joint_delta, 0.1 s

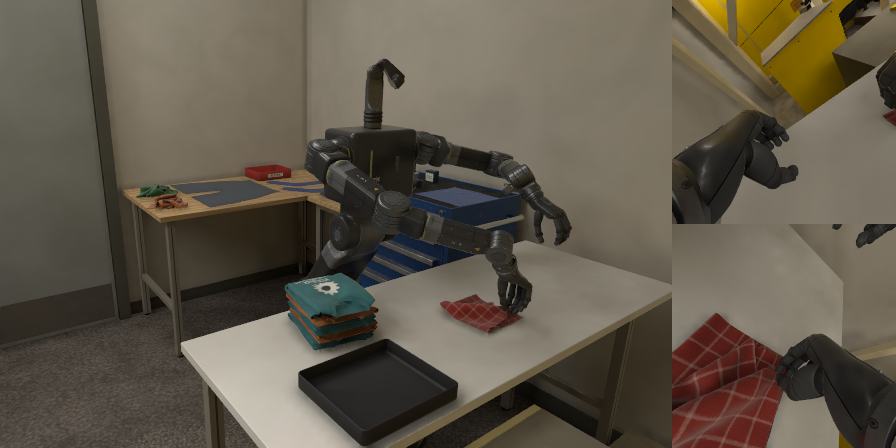R joints 70 -1 -83 38 98 -60 -58, 549 65 838, 0 -10 -99, 3 99 -10, 0, tips 17 45 122, 22 58 125, 4 54 124, -13 52 122, -27 54 109. L joints 58 68 -62 114 42 -60 53, 509 315 987, 17 1 -98, -98 -1 -17, 39, tips 14 -20 125, 21 -74 125, 4 -74 125, -12 -74 121, -28 -77 109. Torso joints 342. Base. Camera 1322 -1121 1482, -77 57 -29, 59 81 2

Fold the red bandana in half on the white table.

R496503507502505504492500t500508496i499490496m500498499r500502500l499502500 L500500500500500500500501t500500500i500501500m500501500l500500500 B500500500
